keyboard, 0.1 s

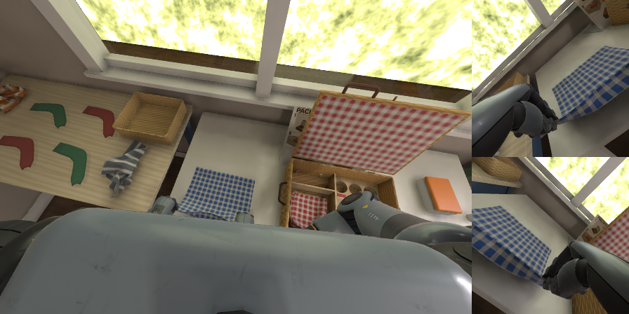R 23 734 80, 8 99 9, 22 -11 97, 0, tips 16 41 123, 24 51 125, 6 48 123, -14 43 56. L -252 731 135, -2 99 11, -21 10 -97, 0, tips 16 -45 123, 24 -52 126, 6 -45 122, -14 -43 56. Base. Head 6 63. Camera 1600, 0 89 46, 100 0 0

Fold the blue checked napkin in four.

R> d1 r1 w3 k1 L> d1 r1 w3
